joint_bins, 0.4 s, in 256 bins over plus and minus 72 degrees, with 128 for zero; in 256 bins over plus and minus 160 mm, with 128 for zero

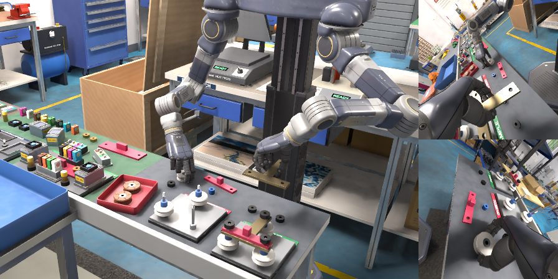R joints 93 26 -107 104 49 -67 -43, 386 -142 17, 0 0 -100, 55 84 0, 47, tips 15 15 124, 24 78 125, 6 76 125, -10 40 65, -21 39 58. L joints 62 63 -83 95 95 -80 -61, 423 179 151, 0 0 -100, 0 100 0, 22, tips 15 -28 124, 24 -65 125, 6 -65 125, -10 -43 56, -22 -42 51. Torso joints 647. Base. Camera 1419 593 746, -77 -48 -43, -54 84 3

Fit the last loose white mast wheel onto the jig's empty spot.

122 129 137 135 128 120 134 83 128 130 128 128 126 128 128 125 128 128 128 126 128 129 126 128 128 128 128 128 128 128 19 128 128 128 128 128 128 128 128 128 128 128 128 128 128 128 128 128 128 128
